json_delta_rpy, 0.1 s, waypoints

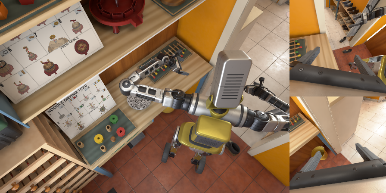R 460 -246 136, 70 31 -64, 41 -91 0, 110. L 357 230 307, 37 -67 -64, -88 -48 0, 110. Base. Camera -477 228 1471, 42 15 -90, 30 -95 -2

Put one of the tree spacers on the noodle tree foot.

{"right": {"position": {"x": -0.7, "y": -1.0, "z": 0.7}, "rotation": {"roll": 0.0, "pitch": -0.2, "yaw": -0.1}}, "left": {"position": {"x": -0.6, "y": -0.6, "z": 0.0}, "rotation": {"roll": 0.0, "pitch": -0.1, "yaw": 0.0}}, "base": {"forward": -0.9, "left": 0.0, "turn_left": 2.6}}
